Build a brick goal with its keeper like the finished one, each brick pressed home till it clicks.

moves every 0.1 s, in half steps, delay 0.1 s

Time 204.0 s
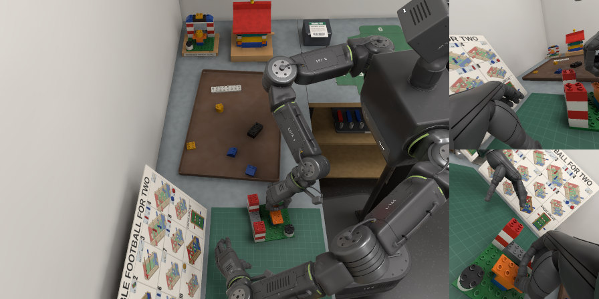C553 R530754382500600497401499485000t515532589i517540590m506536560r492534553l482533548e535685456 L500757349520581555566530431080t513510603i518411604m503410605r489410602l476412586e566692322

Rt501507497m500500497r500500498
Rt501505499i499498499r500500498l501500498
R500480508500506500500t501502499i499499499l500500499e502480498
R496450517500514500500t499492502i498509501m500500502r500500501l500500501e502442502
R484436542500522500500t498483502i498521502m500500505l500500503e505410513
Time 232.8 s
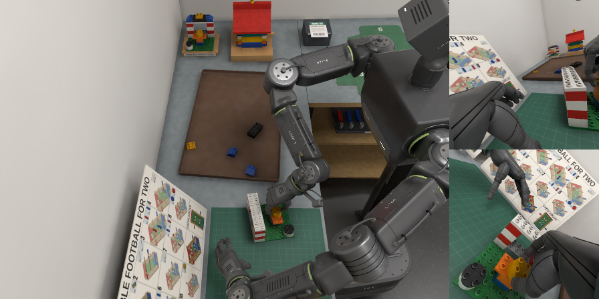C553 R530756382499600499401499485017t512519604i514559605m505538552r491536547l482535543e535685455 L499757349520581555566530431080t513510603i518411604m503410605r489410602l476412586e566692323

R502480508t500499500i500502500e500482502
R501466524500506500500t500494500i500506500m500500502r500499501l500500501e498458511
R499456545500512500500t500489500i499510500m500499505r500498503l501498502e498434521
R496462577500520500500t501491500i499508500m500498506r500499505l500499504e501414533
R493478604500526500500i499505500m500499506l500499503e506404540
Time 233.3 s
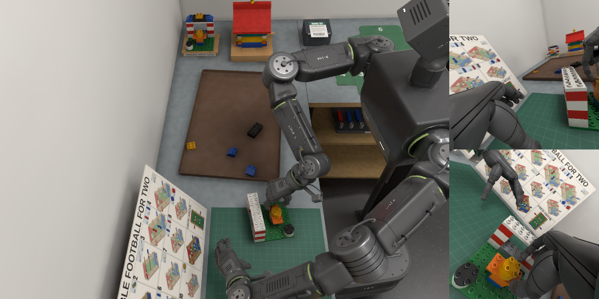C553 R530750387499600499401499489029t512511604i514568605m505537556r491534549l482534544e535675458 L499757349520581555566530431080t513510603i518411604m503410605r489410602l476412586e566691323

R491488621502530500500t501499500m500500505r500500503e513404540
R490494625502532498500l500500502e514418546
R490496625502532498500r500500502l500500502e509446560
R490500625502532500500m500500501e502472575
R492504626502532500500r500500502l501500501e505474573
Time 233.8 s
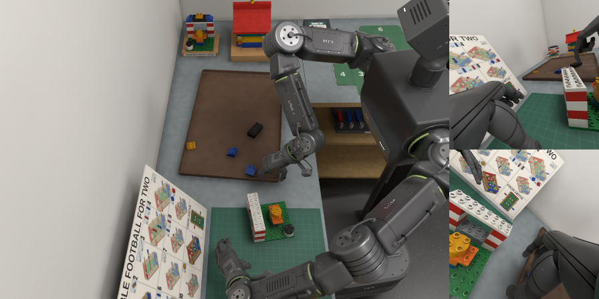C553 R528748410499600499400500509033t513508604i513570605m505536561r491534553l481533548e536660467 L499757349520581555566530431080t513510603i518411604m503410605r489410602l476412586e566692323

R492508626502532500500l501500501e510472565
R492512624502532500500e510478567
R491516622502532500500r500500501l500500501e508494574
R491522622502532500500e507506582
R491526622502532500500e510512584
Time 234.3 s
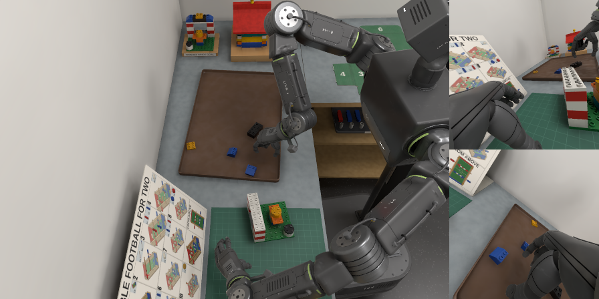C553 R525750437499600500405500532033t513508604i513570605m505536562r491534555l482533549e538655484 L499757349520581555566530431080t513510603i518411604m503410605r489410602l476412586e566692323

R491528622500532500500e515516581
R492528618500530500500e519522588
R493528612502528500500e523538597
R495526601502524500500e528548602
R497520580e529546588
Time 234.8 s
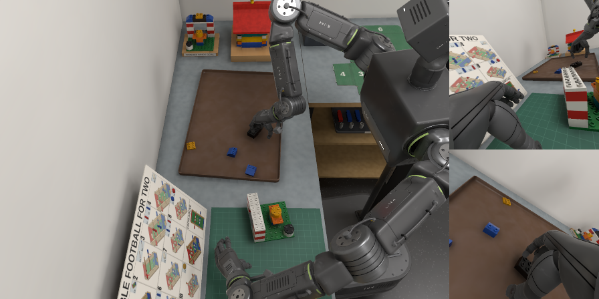C553 R523757465500600500417500555033t513508604i513570605m505536562r491534555l482533550e543662509 L499757349520581555566530431080t513510603i518411604m503410605r489410602l476412586e566692322

R498514558e526534566
R499506533e518524537
hold
hold
R502500500500502500500
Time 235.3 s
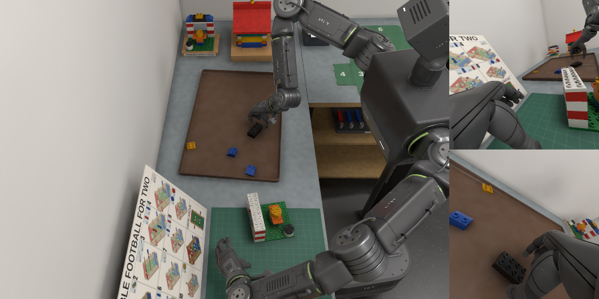C553 R522759475500600500419500559033t513508604i513570605m505536562r491534555l482533550e547666518 L499757349520581555566530431080t513510603i518411604m503410605r489410602l476412586e566692323

R502500500
hold
R500502502t500504500i499497500
R491518508t500506500i499495500
R484536514i500495500
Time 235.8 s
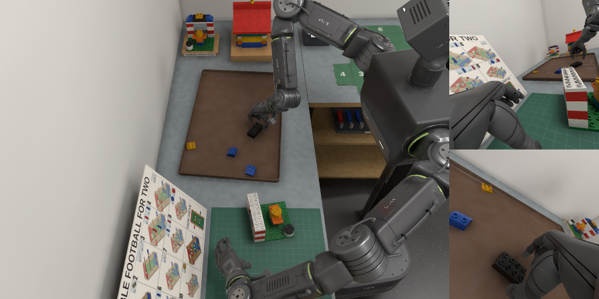C553 R522760475500600500420500559030t513510604i513569605m505536562r491534555l482533550e547667518 L499757349520581555566530431080t513510603i518411604m503410605r489410602l476412586e566692323

R484546514t500505500i500495500
R490544508i500495500
R497528503t500504500i500495500
Ri500495500
Rt500503500i500495500
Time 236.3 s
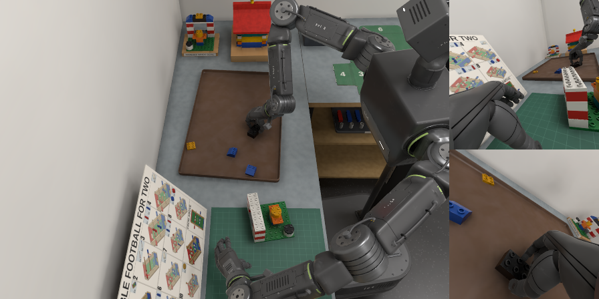C553 R519768477500600500420500560019t513517604i513561605m505536562r491534555l482533550e545673517 L499757349520581555566530431080t513510603i518411604m503410605r489410602l476412586e566692322

R502494502t500503500i500495500
R500470502t500499500i500499500
R501444496t501511498i502489497m500500499r500500499l501500499
R499436465500494500500t501522494i503478493m500500497r500500497l501500498
R499444429500486500500t503531489i505471488e481468457
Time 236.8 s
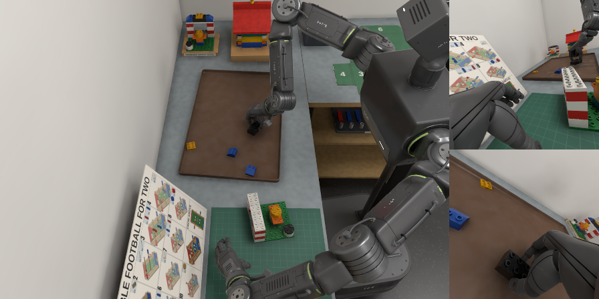C553 R519762476500600500420500559016t513518604i513558605m505536561r491534555l482533549e546670519 L499757349520581555566530431080t513510603i518411604m503410605r489410602l476412586e566692323

R497454400500478500500m500500497l501500498e467470429
R496456386500474500500t503531489i505471488m500500497r500500498l501500498e464472420
R495456382500470500500r500500498e470472418
R497454382500470500500m500500497r500500498l500500498e477460409
R497458382498470500500e483454401
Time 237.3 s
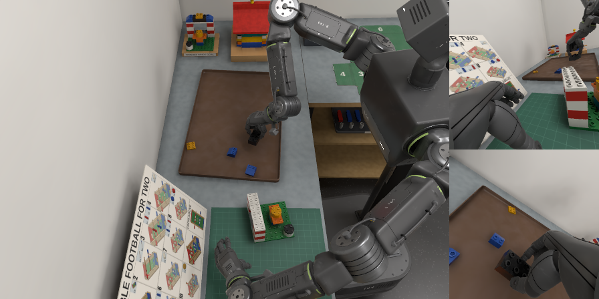C553 R518752454500600501410500544015t512519604i514557605m505536557r492534551l483533546e541663505 L499757349520581555566530431080t513510603i518411604m503410605r489410602l476412586e566692323

R495460382498470500500m500500498r500500498l500500498e488460404
R495466380498470500500e489476412
R495470380498470500500t505530489i503471487m500501498r500501498l500501498e491488418
R497476380498470500500e493498420
R497480378498468500500e492512424
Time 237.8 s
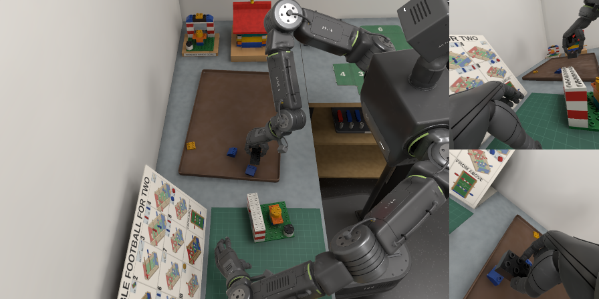C553 R516744424500600501402500520015t512519604i514557605m505537553r492535549l482534543e538655481 L499757349520581555566530431080t513510603i518411604m503410605r489410602l476412586e566692323

R496486376498468500500m500501499r500501499l500501499e492522424
R494490377498470500500
R495494378498470500500
R495496380498470500500
R496498386498472500500
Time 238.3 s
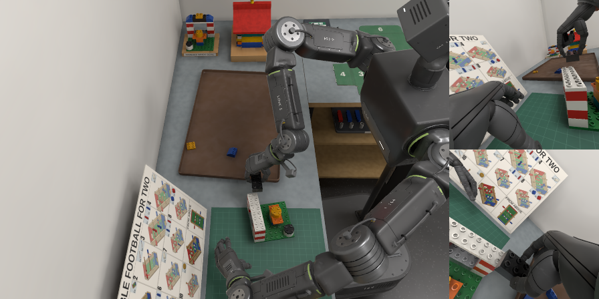C553 R515742396500600501400500497016t513519604i514557605m505538553r492535548l482535543e537660463 L499757349520581555566530431080t513510603i518411604m503410605r489410602l476412586e566692322

R497504398498476500500t505531488r500501499e499548439
R496512425e495560458
R496518454e493562475
R498516480e494544489
R499508494e496524499
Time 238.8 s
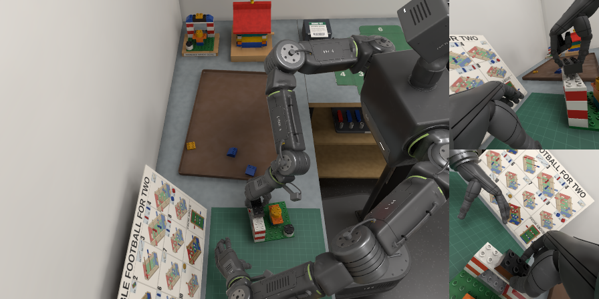C553 R514744380501600500401501486016t514519604i514557605m505538553r492536547l482535542e537670454 L499757349520581555566530431080t513510603i518411604m503410605r489410602l476412586e566691322

hold
hold
hold
R501500504500502502500
R501502504502502502500e498518498
R501504504502502502500e496524501
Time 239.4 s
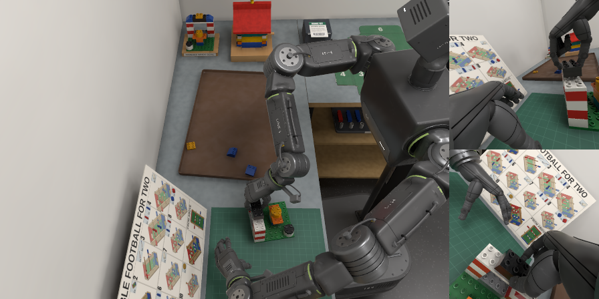C553 R514745380500600500401500487016t514519604i514557605m505538553r492536547l482535542e536672454 L499757349520581555566530431080t513510603i518411604m503410605r489410602l476412586e566692323

R501506504e496524501
R500504502e496524501
R502504502e497522503
Re497518505
hold
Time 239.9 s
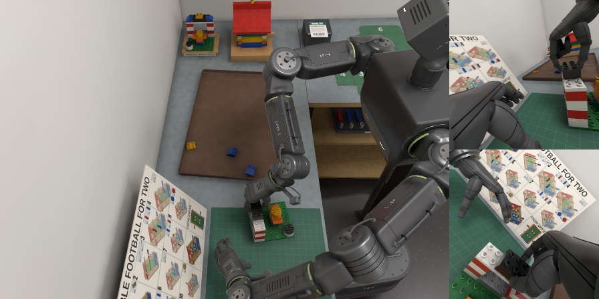C553 R514745380499600501401500487016t514519604i514557605m505538553r492536547l482535542e535677455 L499757349520581555566530431080t513510603i518411604m503410605r489410602l476412586e566692323

hold
hold
R500510502
R500518502e498524500
R503524503e497532505
R501528504t505530488e497536505
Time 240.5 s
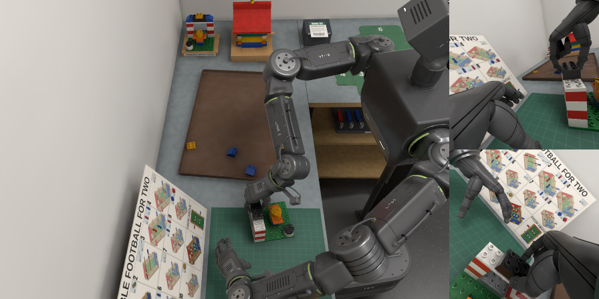C553 R514746380499600501401499487015t514519604i514557605m505538553r492536547l482535542e535679455 L500757349520581555566530431080t513510603i518411604m503410605r489410602l476412586e566692323

R500528502t502530489e498530502
hold
hold
hold
R503510503t501516496i501484495
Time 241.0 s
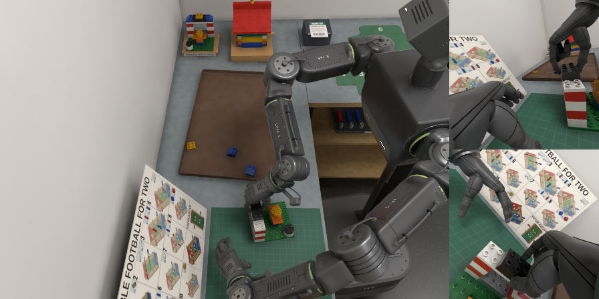C553 R514747380499600501401499487015t513519604i514557605m505538553r492536547l482535542e535681456 L500757349520581555566530431080t513510603i518411604m503410605r489410602l476412586e566692323

R503500503t501500500i500499500
R501498504t500499500i500501500
R503496503t500499500i501501500
R503488503t500499500i501502500
R504478507500502500500t500499500i500503500
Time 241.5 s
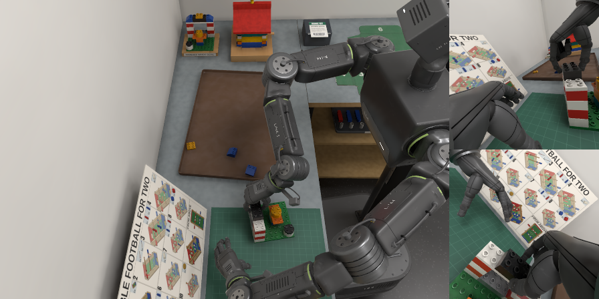C553 R514747380500600501401500487020t513516604i514559605m505538553r492536547l482535542e535681456 L499757349520581555566530431080t513510603i518411604m503410605r489410602l476412586e566692323

R503464526500508500500t500493500i500509500m500499504r500498502l500499503e501458512
R505458552500516500500t500491500i499511500m500498506r500499503e502430526
R506466587500526500500i499508500m500498506r500498506l500498505e504412540
R508484613500534500500t499497500m500500505r500500504l500499503e510408547
R507510627500538500500m500500504r500500502e513416544
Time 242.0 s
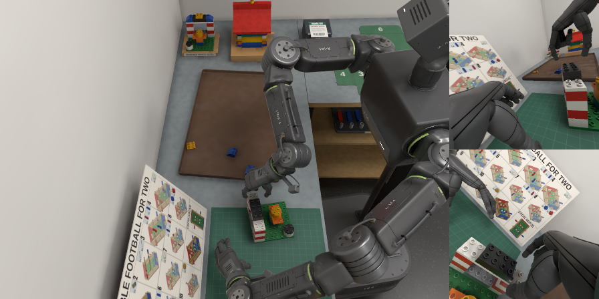C553 R515740390499600501400499498032t513508604i513570605m505536559r492534551l482533547e535671460 L499757349520581555566530431080t513510603i518411604m503410605r489410602l476412586e566691322

R507528629500540498500r500500502l501500501e511442543
R505550622500542498500m500500502l501500501e501480543
R506564613500540498500l501500501e492514540
R506572605502538500500r500500502l500500501e487534535
R507570592502532500500l500500502e487538534
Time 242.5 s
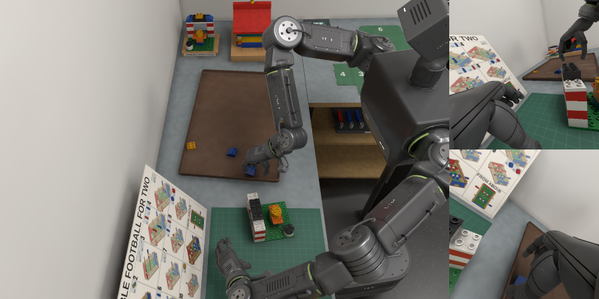C553 R516751418500600500405500531032t512508604i513570605m505536562r492534554l482533549e535662472 L499757349520581555566530431080t513510603i518411604m503410605r489410602l476412586e566692323

R506556574502522500500e490532531
R505540554e494524522
R504522530
R503510514
R503502503500500500500
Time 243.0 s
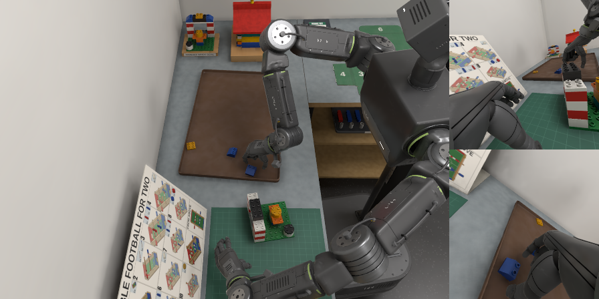C553 R516759429500600500408500540032t512508604i513570605m505536562r492534556l482533550e534666477 L499757349520581555566530431080t513510603i518411604m503410605r489410602l476412586e566692322

hold
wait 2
R489516506t500504500i499497500
R480534510t500506500i499495500
R480546512500502500500i500495500
R488544509t500505500i500495500
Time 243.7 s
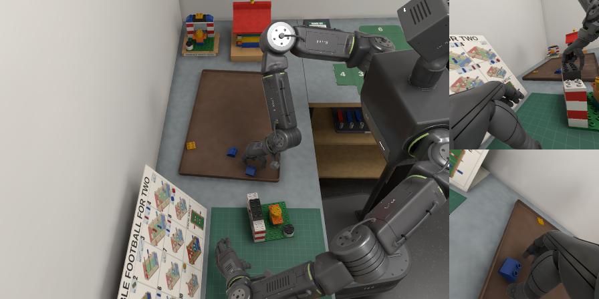C553 R515762430500600500408500540029t512511604i512568605m505536562r492534556l482533550e534668477 L499757349520581555566530431080t513510603i518411604m503410605r489410602l476412586e566692322

R495530505t500504500i500495500
Rt500504500i500495500
Rt500504500i500494500
R502494502t500504500i500494500
R502470502t500504500i500494500e504474501
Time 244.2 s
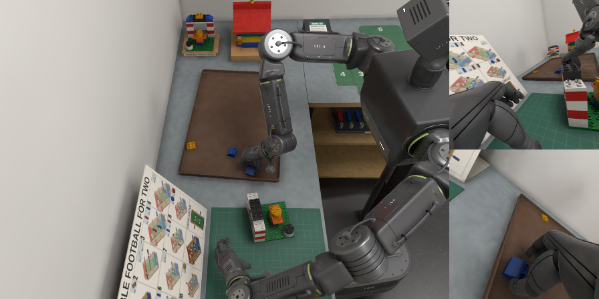C553 R513768431500600500409500540018t513517604i512560606m505536562r492534556l482533550e533673477 L499757349520581555566530431080t513510603i518411604m503410605r489410602l476412586e566692322

R502440498498498500500t500506499i501493498
R503418483500494500500t502518495i503482494m500500498r500500498l500500498
R504408462500486500500t503529490i505473489m500500497
R504412434500480500500t503530489i505472488r500500497l501500498
R505420409500476500500t503531488i506471487m500500497l501500498e513456456
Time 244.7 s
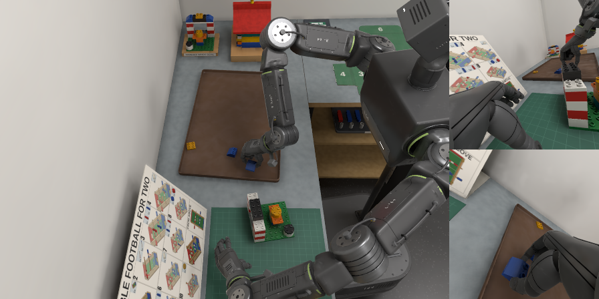C553 R513754426500600500407500536015t513519604i512557605m505536560r492534554l482533549e535662477 L499757349520581555566530431080t513510603i518411604m503410605r489410602l476412586e566692322

R506428394500472500500m500500497r500500498e514464440
R507432388500472500500r500500498l500500498e515472435
R508438386498472500500i506470487m500500497r500500498l500500498e515482435
R510446383498472500500e514492432
R509456379498472500500m500500497r500500498l500500498e508514431
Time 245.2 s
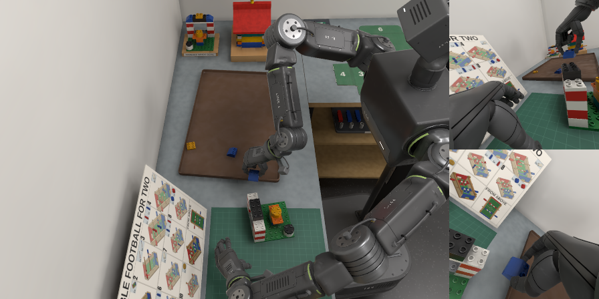C553 R514738402500600501401500516015t513520604i512557605m506537556r492534551l482533546e539656463 L499757349520581555566530431080t513510603i518411604m503410605r489410602l476412586e566692322

R508466376498472500500e498546435
R508478374498472500500e493576438
R507492378498472500500m500501499r499501498l500501499e496592433
R505524401498474500500e498598443
R505554429498478500500e499602457
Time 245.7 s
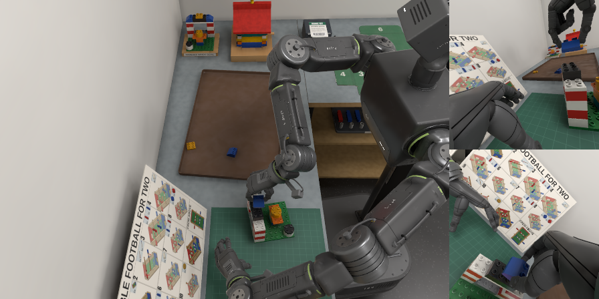C553 R516733374501600501400501494015t513520604i512557605m506537553r492535548l482534544e539670448 L499757349520581555566530431080t513510603i518411604m503410605r489410602l476412586e566692322

R502566463498486502500e498594480
R501560487e496580493
R500538500e498552502
hold
hold
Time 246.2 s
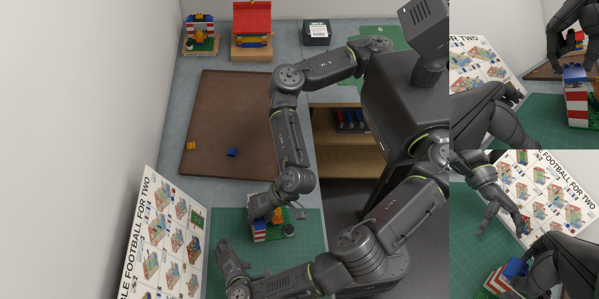C553 R516744367500600501401500486015t513520604i512557605m506537553r491535548l482534543e538684445 L499757349520581555566530431080t513510603i518411604m503410605r489410602l476412586e566691322

R503500503
hold
hold
R501500506502498500500
R502502510
R502504510502498502500
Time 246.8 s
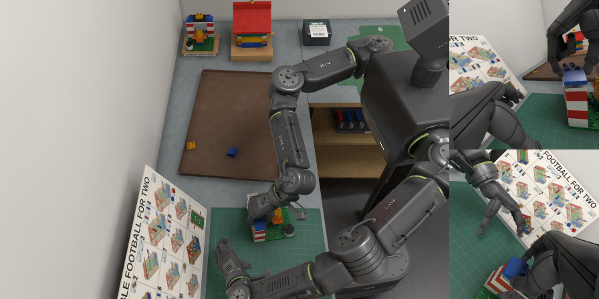C553 R516744367500600501401500486015t513520604i512557605m506537553r491535548l482534543e538685446 L499757349520581555566530431080t513510603i518411604m503410605r489410602l476412586e566691322

R502506508
R501506504
hold
hold
R500508502
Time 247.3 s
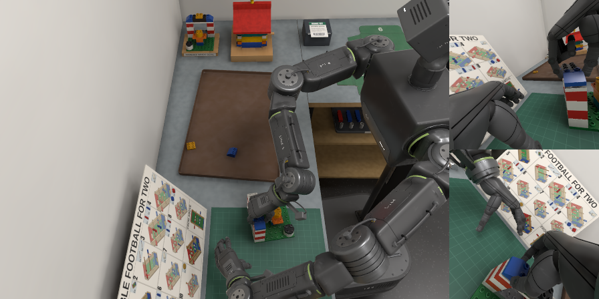C553 R516745368499600502401500485015t513520604i512557605m506537553r491535548l482534543e538685446 L499757349520581555566530431080t513510603i518411604m503410605r489410602l476412586e566691322

R500516502e502520498
R500520502e502530498
R500524502e502532500
Re502526498
hold
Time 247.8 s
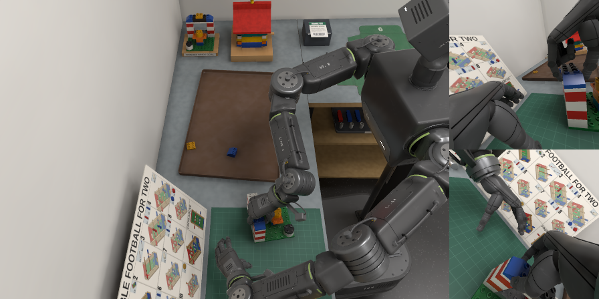C553 R516747368499600502401499485015t513520604i512557605m506537553r491535548l482534543e538689446 L500757349520581555566530431080t513510603i518411604m503410605r489410602l476412586e566692323

hold
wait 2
R501508504t502516496i503484495
R503500503t500501500i500499500
R502498502t500499500i500501500e500494500
R502496502t500499500i500501500e501488496
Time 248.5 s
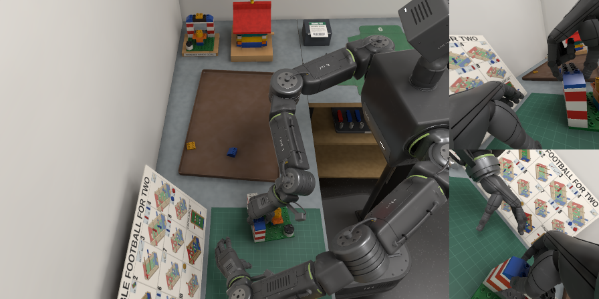C553 R516747368499600502401500485017t513518604i512558605m506537553r491535548l482534543e538689447 L499757349520581555566530431080t513510603i518411604m503410605r489410602l476412586e566692323

R503490503t500499500i500502500
R501480506t500498500i500503500
R499464523500492500500t500492500i500509500m500499503r500499502l500500501
R493452544500484500500t500491500i500510500m500500505r500499505l500499504e481462555
R486454577500472500500m500500505e473450594
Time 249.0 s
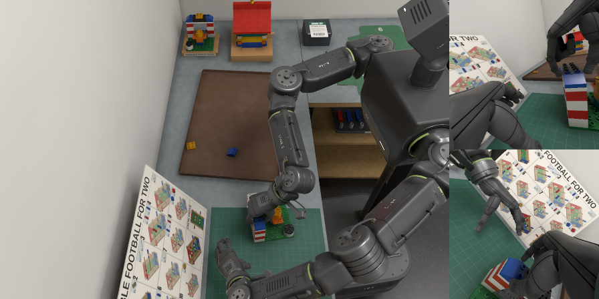C553 R516744369499600502401500484023t512515604i512563605m506537554r491535548l482534544e537686448 L499757349520581555566530431080t513510603i518411604m503410605r489410602l476412586e566691323

R481466602500464498500t500497500m500500505e473460622
R478476617500460498500m500500504r500500502e479472643
R479480621500458498500m500500503r500500502l501500501e491482649
R479486623500458498500m500500502l501500501e503488651
R479494623500458498500r500500502l500500501e515498648
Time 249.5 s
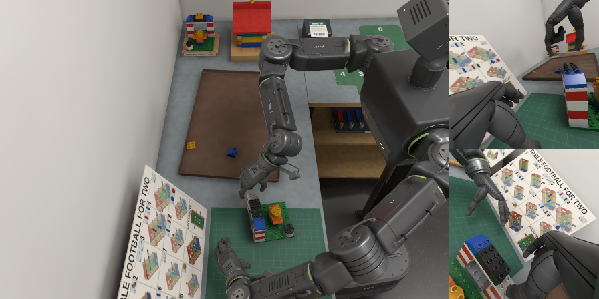C553 R511736393499600501410500456033t512508604i512570605m506537561r491534554l482533548e533677481 L499757349520581555566530431080t513510603i518411604m503410605r489410602l476412586e566692322

R477504623500458500500l500500501e526504642
R477516621500458500500l500500502e534508630
R476528618500458500500e541510618
R477538615500458498500
R479548611500458498500
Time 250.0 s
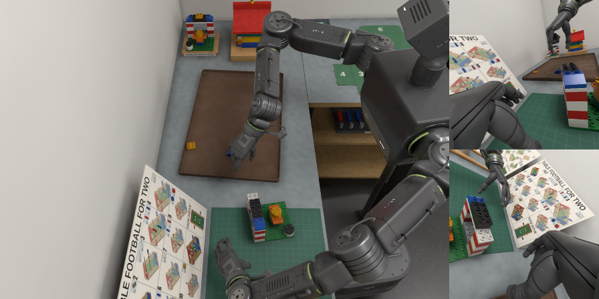C553 R505739419499600500429500429033t512508604i512570605m506537562r491534555l482533550e540679510 L499757349520581555566530431080t513510603i518411604m503410605r489410602l476412586e566692322

R480554607500458498500
R480560607500458500500
R481562602500458500500
R482558598500462500500e529530539
R484552587500466500500
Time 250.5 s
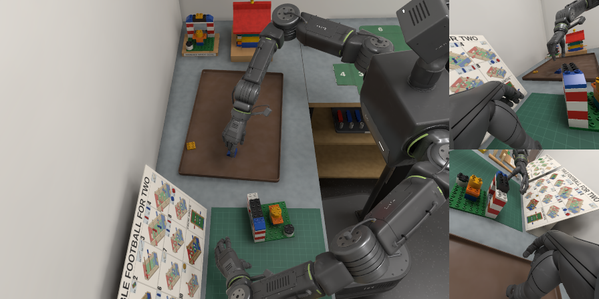C553 R501750440500600500453500412033t512508604i512570605m506537562r491534555l482533550e548684523 L499757349520581555566530431080t513510603i518411604m503410605r489410602l476412586e566692322

R488540568500478502500
R492530549
R498514527
R501506512
hold
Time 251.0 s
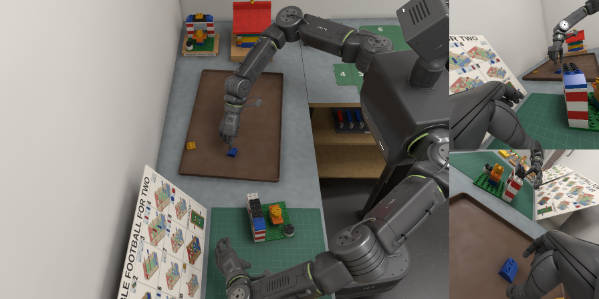C553 R498759455500600500467500406033t512508604i512570605m506537562r491534555l482533550e552689528 L499757349520581555566530431080t513510603i518411604m503410605r489410602l476412586e566692322

hold
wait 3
R503498497
hold
hold
hold
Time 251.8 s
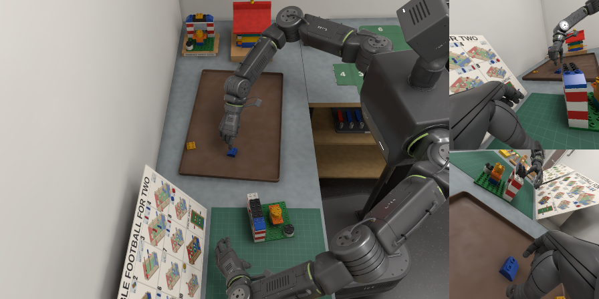C553 R498759455500600500467500406033t512508604i512570605m506537562r491534555l482533550e552689528 L499757349520581555566530431080t513510603i518411604m503410605r489410602l476412586e566692322

R498516488t500504500i500497500
R495534477t500506500i500495500
R495546477i500495500
R497544486t500505500i500495500
R499530496t500504500i500495500
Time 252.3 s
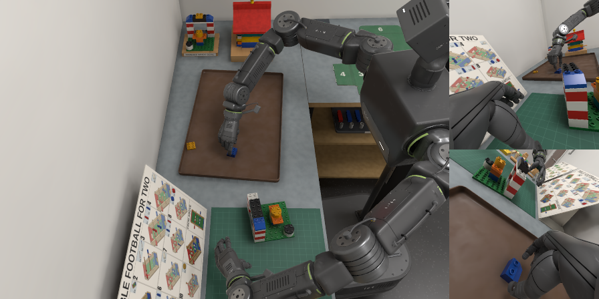C553 R497766451500600500467500406025t513514604i512565605m506537562r491534555l482533550e549693524 L499757349520581555566530431080t513510603i518411604m503410605r489410602l476412586e566692322

Rt500504500i500495500
R502502500t500503500i500495500
R502494500t500504500i500495500
R502470500i500495500
R503444495500502500500t500501500i500499500e501468506
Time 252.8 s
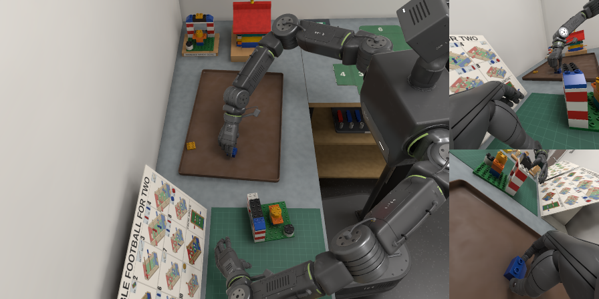C553 R497768451500600500467500406018t513517604i512560605m506537562r491534555l482533550e549694523 L499757349520581555566530431080t513510603i518411604m503410605r489410602l476412586e566692322

R511436473500512500500t501511498i502488497m500500499r500500499l500500499
R516444450500522500500t502523493i504477492m500500497r500500497l501500498
R520454430500534500500t503530489i505471488
R521456426500540500500m500500497l501500498
R523458424500544498500t503530489i505471487m500500497r500500498l501500498
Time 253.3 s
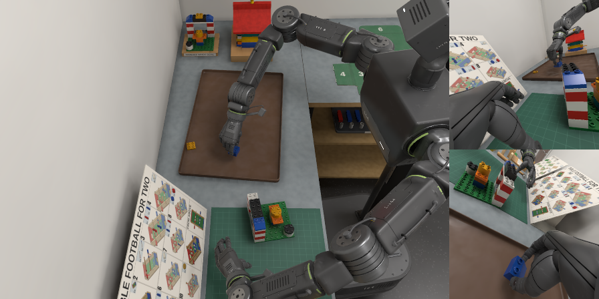C553 R499755441500600500451500413015t513520604i513558605m506537559r491534553l482533548e546684521 L499757349520581555566530431080t513510603i518411604m503410605r489410602l476412586e566692322

R523458426500546498500r500500498
R521460426498548500500m500500497r500500498l500500498
R521464424498548502500
R522468422498548502500m500500498r500500498l500500498
R522472420498548500500m500500498r500500498
